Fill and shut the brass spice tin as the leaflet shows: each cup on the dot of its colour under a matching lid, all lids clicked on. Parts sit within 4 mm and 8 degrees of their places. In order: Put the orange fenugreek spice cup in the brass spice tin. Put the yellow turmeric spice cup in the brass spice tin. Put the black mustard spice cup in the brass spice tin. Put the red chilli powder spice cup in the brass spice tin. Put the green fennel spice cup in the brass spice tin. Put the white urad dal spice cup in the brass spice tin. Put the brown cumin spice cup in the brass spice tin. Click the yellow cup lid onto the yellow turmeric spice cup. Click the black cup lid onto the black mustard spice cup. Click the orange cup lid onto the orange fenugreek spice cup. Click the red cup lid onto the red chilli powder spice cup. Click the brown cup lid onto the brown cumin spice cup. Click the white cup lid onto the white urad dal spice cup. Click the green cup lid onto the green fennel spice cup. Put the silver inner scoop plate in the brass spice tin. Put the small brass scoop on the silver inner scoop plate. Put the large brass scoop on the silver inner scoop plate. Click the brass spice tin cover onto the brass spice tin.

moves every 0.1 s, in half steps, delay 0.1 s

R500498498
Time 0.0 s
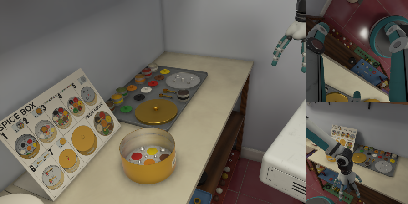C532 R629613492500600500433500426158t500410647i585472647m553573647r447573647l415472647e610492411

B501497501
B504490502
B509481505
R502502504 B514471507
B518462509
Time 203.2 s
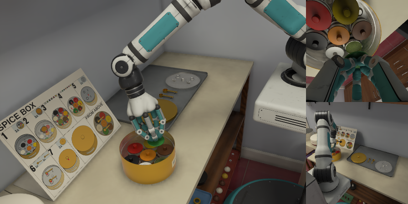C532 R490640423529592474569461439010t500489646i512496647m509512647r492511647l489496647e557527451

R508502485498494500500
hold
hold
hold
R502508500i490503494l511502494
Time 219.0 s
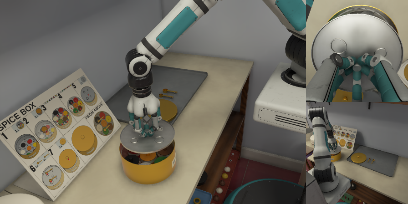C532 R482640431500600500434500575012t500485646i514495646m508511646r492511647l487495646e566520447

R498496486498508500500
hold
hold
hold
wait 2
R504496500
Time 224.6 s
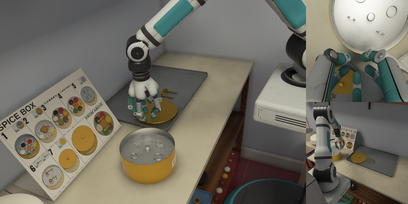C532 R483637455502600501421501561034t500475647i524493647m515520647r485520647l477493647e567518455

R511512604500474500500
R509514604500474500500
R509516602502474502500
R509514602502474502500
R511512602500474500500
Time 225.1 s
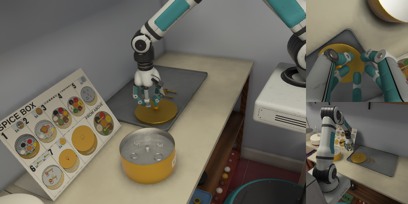C532 R486641483501600501408501539034t500475647i524493647m515520647r485521647l477493647e567519466

R509514604500474500500
R511516604500474502500
R511514602502474502500
R509512602502474500500
R509512602500474500500
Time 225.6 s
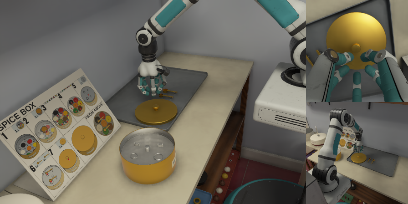C532 R488646511500600501401500515034t500475647i524493647m515520647r485521647l477493647e565523479

R511516604500474502500
R511514602500474502500
R508512593500476500500
R507510581502478500500
R508508557502484500500
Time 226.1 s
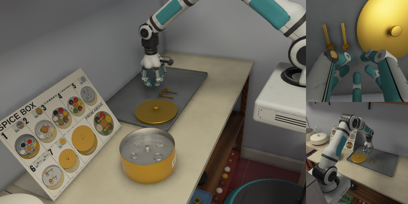C532 R489650539500600499400500491034t500475647i524493647m515520647r485521647l477493647e563531493

R506504535502492500500
R502500516500496502500
hold
hold
hold
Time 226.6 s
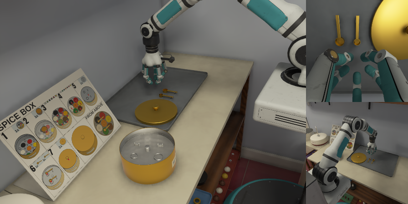C532 R490651545500600499401500484034t500475647i524493647m515520647r485521647l477493647e563535497

hold
R508510497
R517526494
R528548487500502500500
R532562483
R525560489
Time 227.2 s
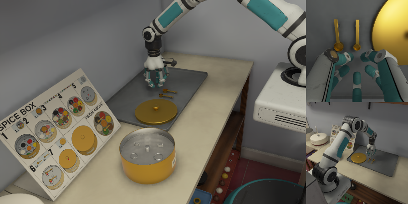C532 R493657544500600500401500485034t500475647i524493647m515520647r485521647l477493647e562535497

R513546493
R506534497
R504522498
R502510500
R502502500
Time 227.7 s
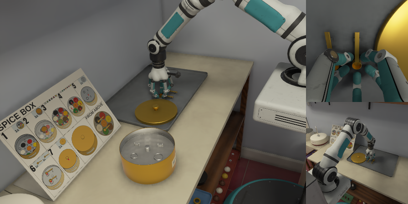C532 R496669542500600500401500485034t500475647i524493647m515520647r485521647l477493647e560539499

R502498500
Rt500502500i498500500m499498500r502498500l502500500
Rt500506500i495501500m497496500r503495500l505501500
Rr503495500
Rt500506500i495502500m496496500r504495500l505502500
Rt500506500i495502500m496496500r504495500l505502500
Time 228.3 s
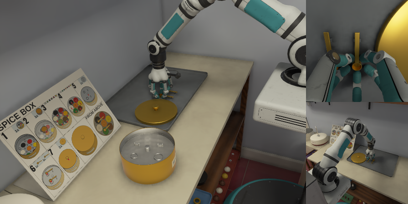C532 R496670542500600500401500485026t500480647i520493647m513517647r487517647l480493647e560540499

Rt500504500i495502500m497495500r504495500l505502500
Rt500500499i500499499m497495499r501498499l505502499
Ri500499499m499499499l506502499
Rt500504498i495500498m498497498r503496498l502501499
Rt500508497i490503496m495494496r506493496l506502496
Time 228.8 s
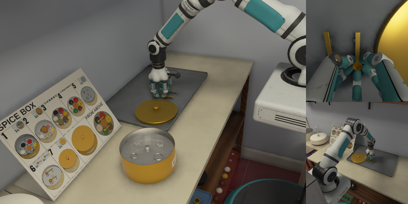C532 R496670542500600500401500485019t500482647i519495647m510513647r490514647l485495647e560540499

Rt500509497i487503495m493492495r507491495l508503495
Ri489502495m493492495
hold
R502490500
R502478500
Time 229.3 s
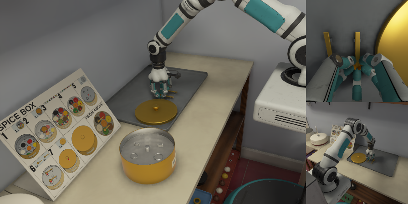C532 R496670542500600500401500485015t500484647i516496647m510513647r491512647l486495646e560540499

R502458500
R502440498
R499428488500496500500
R497428474502488498500
R491448449502478498500
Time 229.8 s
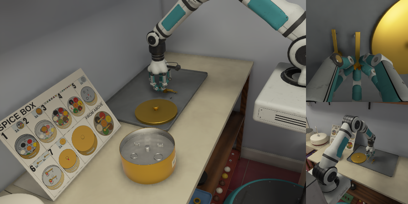C532 R496658541499600500401499484015t500484647i516496647m510513647r491512647l486495646e564533496

R488470428500470500500
R487482418500466500500
R485486416502464500500i490500496m493492495r506493496
R485488414502464500500
R485490414500464498500
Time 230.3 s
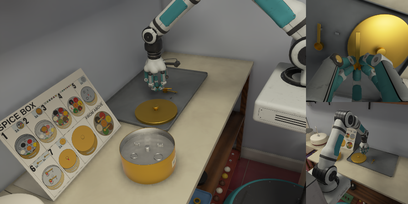C532 R492649522500600502410501457015t500484647i516496647m510513647r491512647l486495646e566525485

R485488416500464498500
R487488416500464500500
R487488416500464502500
R487490416502464500500
R485488416502464500500
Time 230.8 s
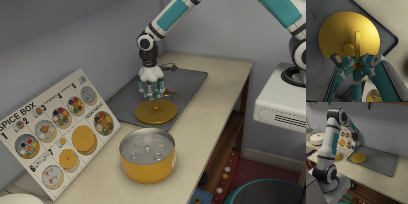C532 R488646498499600503430502429015t500484647i516496647m510513647r491512647l486495646e566521474

R485488416500464502500
R485488416500464502500i489500495r507494496l507504496
R487488416500464500500
R487488416500464500500
R485488416500464502500
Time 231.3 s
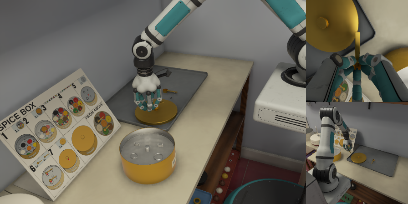C532 R483644475498600504458503409015t500484647i516496647m510513647r491512647l486495646e566520464

R485488416502464502500
R487488418502464502500
R487488416500464502500
R487488416500464502500
R487490416500464500500
